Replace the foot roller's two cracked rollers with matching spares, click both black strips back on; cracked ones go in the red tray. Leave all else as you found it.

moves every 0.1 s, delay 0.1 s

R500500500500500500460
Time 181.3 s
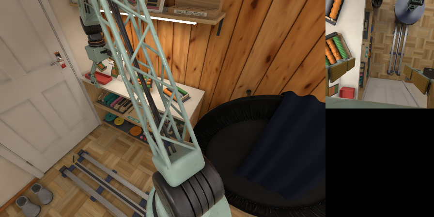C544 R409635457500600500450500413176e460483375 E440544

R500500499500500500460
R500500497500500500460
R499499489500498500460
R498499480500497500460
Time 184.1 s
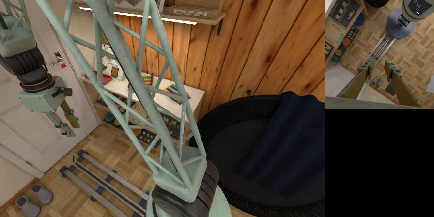C544 R398630351500600500500500400040e462454314 E440544

hold
B501500498
B504500494
B508500488
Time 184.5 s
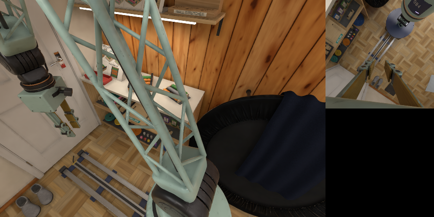C544 R398630351500600500500500400040e462454314 E440544

B513500482
B517501476
B521501470
B526501464
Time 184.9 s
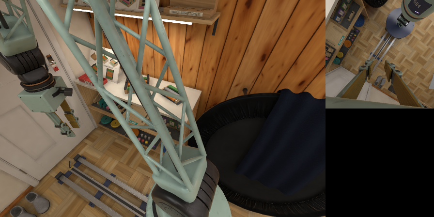C544 R398630351500600500500500400040e463454313 E440544

B531503458
B536504453
B540505448
B544508443
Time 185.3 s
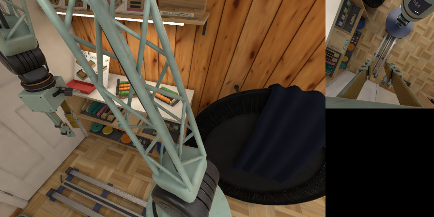C544 R398630351500600500500500400040e462454314 E440544

B548511439
B553514435
B557518431
B560522428
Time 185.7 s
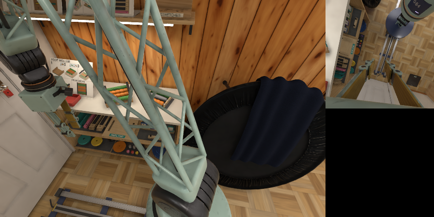C544 R398630351499600499500499400040e462454315 E440544

B562526425
B563531423
B563536421
B563540420
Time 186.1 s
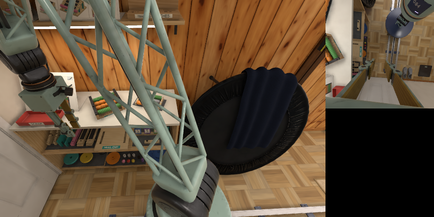C544 R398630351500600499500499400040e462454315 E440544

B562544419
B560549418
B557553418
B553555419
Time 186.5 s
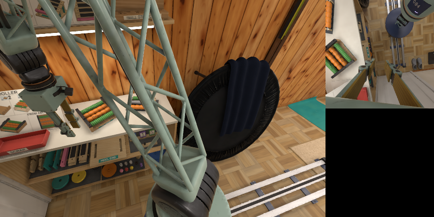C544 R398630351500600499500499400040e462454315 E440544

B549557420
B544558421
B539559423
B534558425
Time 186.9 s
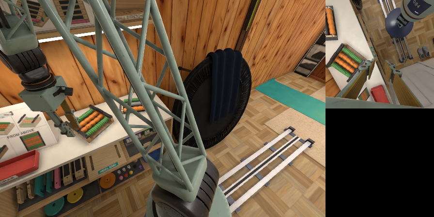C544 R398630351500600499500499400040e462454315 E440544

B530557428
B524554431
B520552435
B516548439
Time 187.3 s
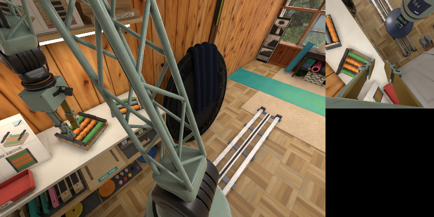C544 R398630351500600499500499400040e463454315 E440544

B512544443
B509540448
B507536453
B505531458
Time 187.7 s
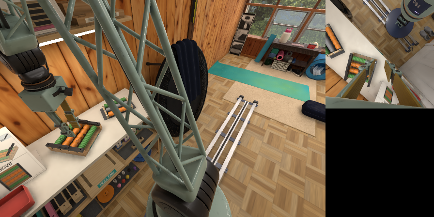C544 R398630351500600499500499400040e463454315 E440544

B503527463
B502522468
B501518475
B501513481
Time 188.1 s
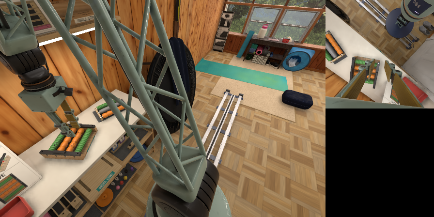C544 R398630351500600499500499400040e462454315 E440544

B500509487
B500504494
hold
hold
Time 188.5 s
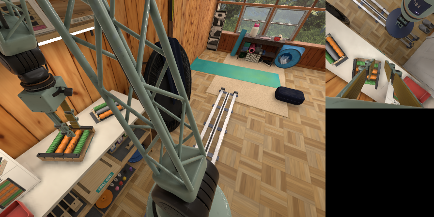C544 R398630351500600500500500400040e462454314 E440544

hold
hold
hold
hold
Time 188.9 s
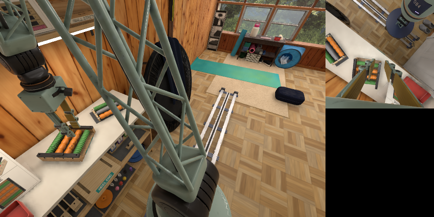C544 R398630351500600500500500400040e462454314 E440544

E503500
E519499
E548496
E583494
E614491
